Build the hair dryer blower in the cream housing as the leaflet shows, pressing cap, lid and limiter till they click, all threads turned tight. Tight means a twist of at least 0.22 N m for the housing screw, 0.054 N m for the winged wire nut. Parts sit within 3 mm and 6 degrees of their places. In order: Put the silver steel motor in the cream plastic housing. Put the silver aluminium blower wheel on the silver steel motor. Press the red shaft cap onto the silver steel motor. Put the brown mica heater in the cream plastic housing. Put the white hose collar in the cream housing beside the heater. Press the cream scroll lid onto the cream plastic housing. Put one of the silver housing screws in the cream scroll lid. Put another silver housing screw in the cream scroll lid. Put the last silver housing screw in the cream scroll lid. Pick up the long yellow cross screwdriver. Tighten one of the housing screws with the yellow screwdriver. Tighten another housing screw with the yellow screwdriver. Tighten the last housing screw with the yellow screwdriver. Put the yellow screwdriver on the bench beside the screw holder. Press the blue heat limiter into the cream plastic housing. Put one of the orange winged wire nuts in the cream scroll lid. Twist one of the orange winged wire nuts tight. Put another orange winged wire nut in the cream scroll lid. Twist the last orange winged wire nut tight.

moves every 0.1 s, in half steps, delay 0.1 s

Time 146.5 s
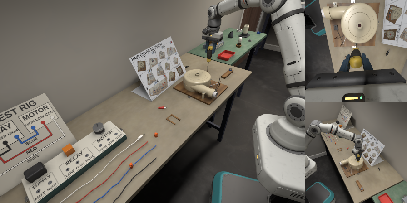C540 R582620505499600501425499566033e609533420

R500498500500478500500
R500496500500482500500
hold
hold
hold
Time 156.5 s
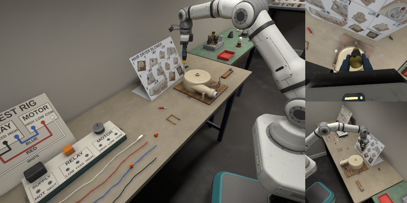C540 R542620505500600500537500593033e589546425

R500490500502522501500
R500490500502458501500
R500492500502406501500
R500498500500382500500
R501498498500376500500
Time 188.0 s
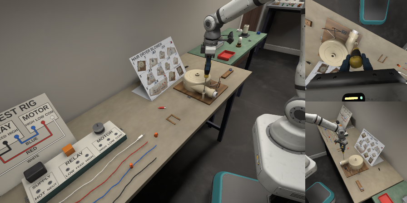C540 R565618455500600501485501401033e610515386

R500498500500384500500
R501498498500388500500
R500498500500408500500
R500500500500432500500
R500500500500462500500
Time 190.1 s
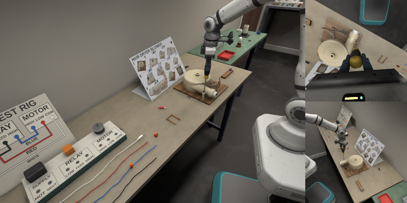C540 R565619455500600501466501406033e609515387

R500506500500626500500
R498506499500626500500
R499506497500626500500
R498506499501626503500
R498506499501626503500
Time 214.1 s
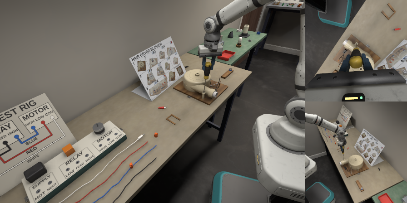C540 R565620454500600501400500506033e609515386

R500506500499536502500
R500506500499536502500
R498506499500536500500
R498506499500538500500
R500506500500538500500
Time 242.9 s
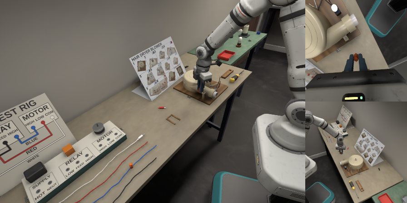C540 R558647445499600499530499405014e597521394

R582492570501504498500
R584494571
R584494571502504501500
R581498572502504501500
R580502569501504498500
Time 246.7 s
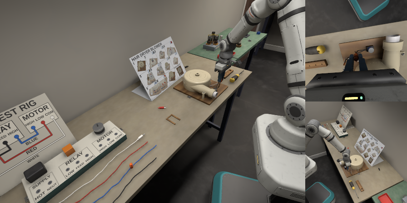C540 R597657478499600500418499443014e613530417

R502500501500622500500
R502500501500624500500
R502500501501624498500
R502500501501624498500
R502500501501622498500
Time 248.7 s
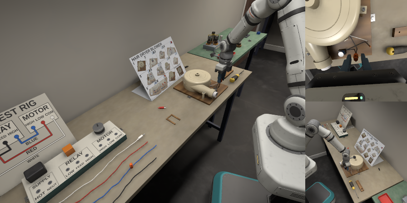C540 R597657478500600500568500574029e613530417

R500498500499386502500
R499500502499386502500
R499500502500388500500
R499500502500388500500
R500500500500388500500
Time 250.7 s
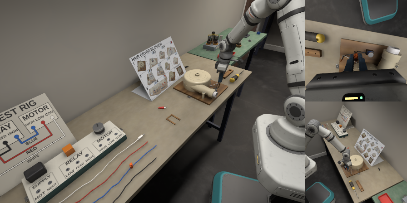C540 R597657478500600500449500414013e613530417

hold
R502500501500544500500
R502500501500590500500
R502500501500612500500
R502500501500612500500
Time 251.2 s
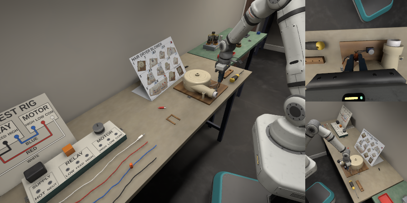C540 R597657478500600500425500433013e613530417

R502500501500612500500
R502500501500612500500
R502500501500614500500
R502500501501614498500
R502500501501612498500
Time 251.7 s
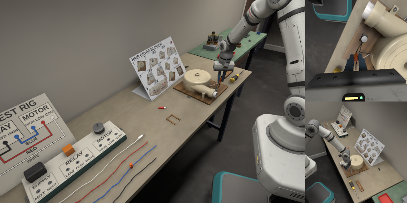C540 R597657478499600500404499528013e613530417

R502500501500612500500
R502500501500612500500
R502500501500612500500
R502500501500612500500
R503500499501614498500
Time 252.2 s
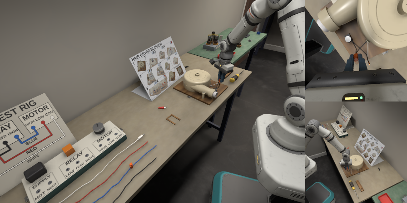C540 R597658478499600500473499596013e613530417

R503500499501614498500
R501500498501612498500
R500500500500612500500
R500500500500606500516
R500500500500568500500
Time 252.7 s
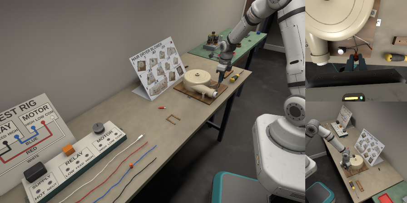C540 R597658478499600501568500573013e613530417

R502500501500526500500
hold
hold
hold
R498500499500492500500
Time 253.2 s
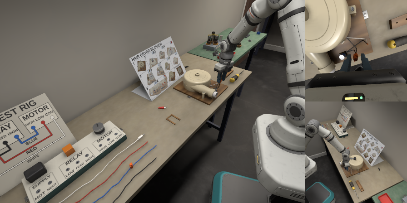C540 R597658478499600501587500550029e613530417

R500500500500450500500
R500500500500406500500
R502498501500382500500
R502498501500378500500
R499500502500378500500
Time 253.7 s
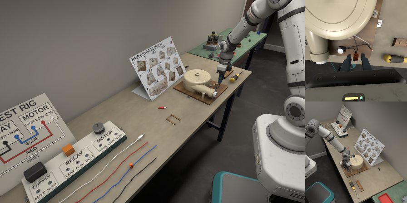C540 R597658478499600500547500588029e613530417

R499500502500378500500
R499500502500376500500
R500500500500376500500
R500500500499378502500
R497500501499378502500
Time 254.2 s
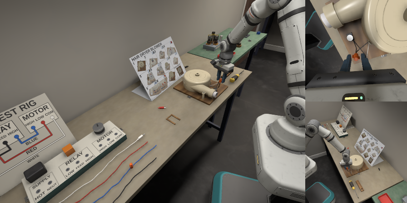C540 R597658478500600501442499582029e613530417

R499500502500376500500
R500500500500376500500
R498498499500378500500
R498498499500378500500
R498500499500376500500
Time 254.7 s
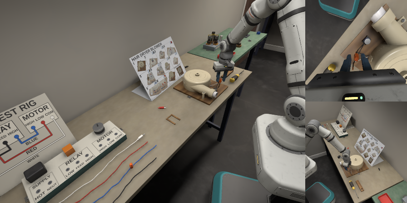C540 R597658478499600500401499485029e613530418

R500500500500376500500
R500500500500378500500
R501500498500378500500
R499500497500376500500
R501500498499376502500
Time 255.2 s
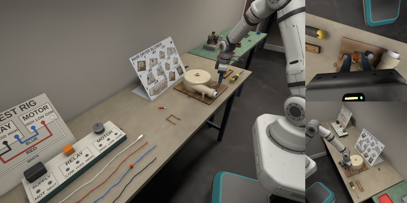C540 R597658478500600500469500405029e613530418

R501500498499378502500
R501500498500378500500
R500498500500376500500
R500498500500376500500
R502500501500378500500
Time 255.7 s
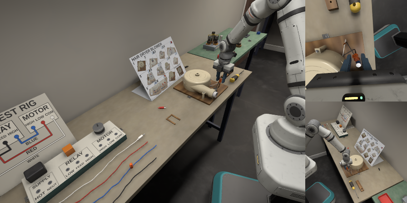C540 R597658478500600500572500430029e612530417

R503500499500386500471
R501500498499426502500
hold
R502500501500496500500
hold
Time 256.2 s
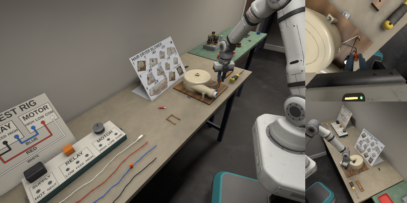C540 R597658478500600500600500500015e613530417

hold
hold
hold
R500500500500550500500
R500500500500598500500
R499500502501622498500
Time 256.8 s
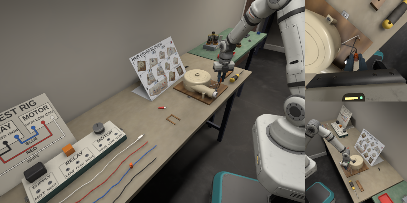C540 R597658478500600500599500488014e613530417

R499500502501622498500
R499500502501622498500
R499500502500624500500
R499500502500624500500
R501500503501622498500
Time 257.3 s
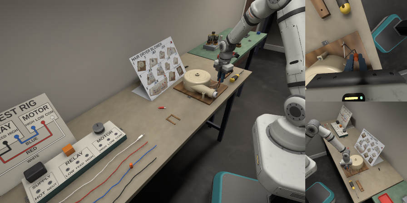C540 R596658478499600500534500406014e613530417

R502500501501622498500
R502500501500624500500
R502500501500624500500
R502500501500622500500
R502500501500622500500
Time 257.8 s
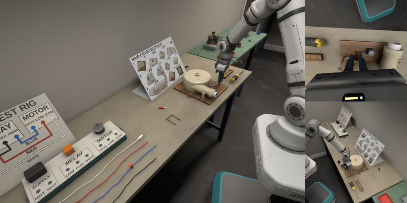C540 R596658478499600500431500428014e613530418

R502500501500624500500
R502500501498624499500
R502500501498622499500
R502500501500622500500
R503500499501624498500
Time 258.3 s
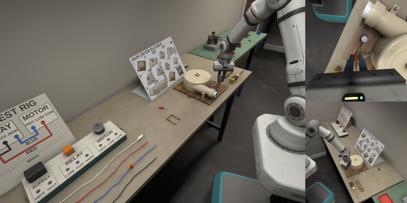C540 R597658478499600500404499529014e613530418

R501500498501624498500
R501500498501622498500
R501500498500622500500
R501500498500624500500
R501500498500624500500
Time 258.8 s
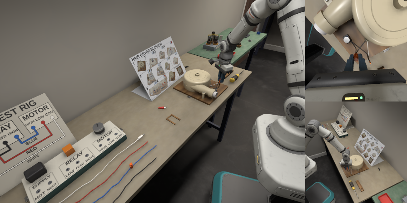C540 R597658478500600500483499599014e613530418

R500500500500622500500
R500500500500622500500
R500500500501616498515
R500500500501574498500
R500500500500528500500
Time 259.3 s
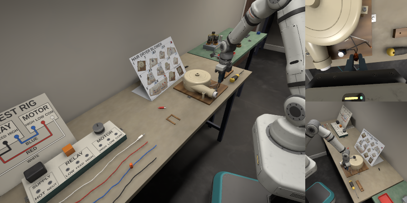C540 R597658478500600500580500560014e613530417

hold
R500500500500500500500
hold
hold
hold
R500498500500452500500
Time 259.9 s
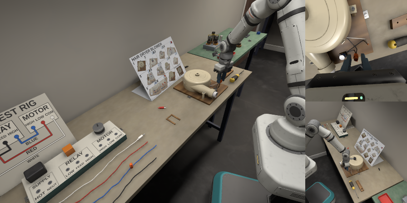C540 R597658478500600500587500550029e613530417

R500498500500402500500
R502500501500378500500
R502500501500376500500
R502500501500378500500
R499500502499378502500
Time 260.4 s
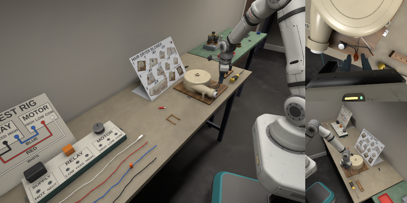C540 R597658478500600501516499599029e613530417

R499500502499376502500
R499500502500376500500
R500500500500378500500
R498500499500378500500
R497500501500376500500
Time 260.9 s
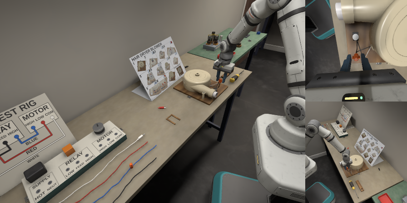C540 R597658478499600500419499559029e613530418

R497498501500376500500
R498498499500378500500
R500500500500378500500
R500500500500376500500
R500500500500376500500
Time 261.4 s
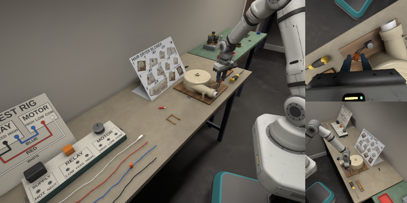C540 R597658478500600500411500454029e613530418

R499500497500378500500
R499500497500378500500
R501500498500378500500
R500500500500376500500
R501500498500376500500
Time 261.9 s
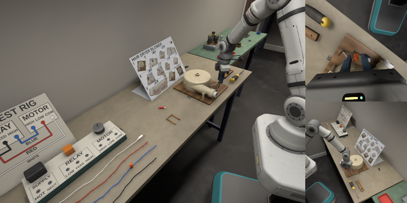C540 R597658478500600500502500400029e612530418

R501498498500378500500
R501498498500378500500
R502500501499376502500
R502500501499376502500
R502500501500386500471
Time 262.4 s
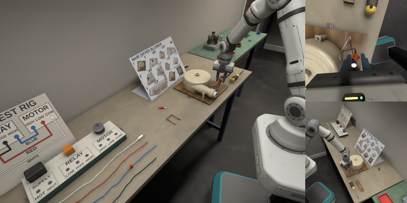C540 R597658478500600500590500457029e612530417

R501500498500426500500
hold
R500500500500496500500
hold
hold
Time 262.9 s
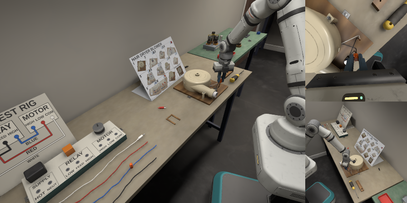C540 R597658478500600500600500500014e613530417

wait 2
R500500500500546500500
R500500500500592500500
R500500500501612498500
R500500500501614498500
R500500500500614500500
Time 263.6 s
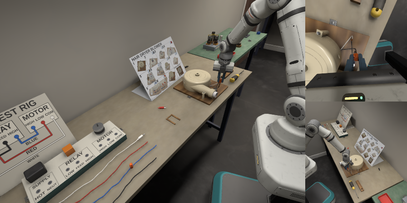C540 R597658478500600500587500450014e612530417

R500500500500614500500
R502500501500614500500
R502500501498614499500
R502500501498614499500
R502500501499614497500
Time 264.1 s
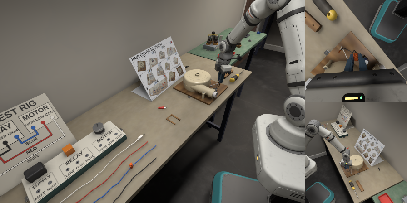C540 R596658478499600500502500400014e612530418

R502500501501614498500
R502500501500614500500
R502500501500614500500
R503500499498614499500
R503500499500614500500
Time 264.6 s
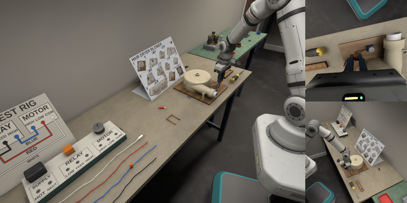C540 R597658479499600500415500447014e613530418

R503500499500614500500
R503500499498614499500
R503500499498614499500
R501500498500614500500
R501500498500614500500
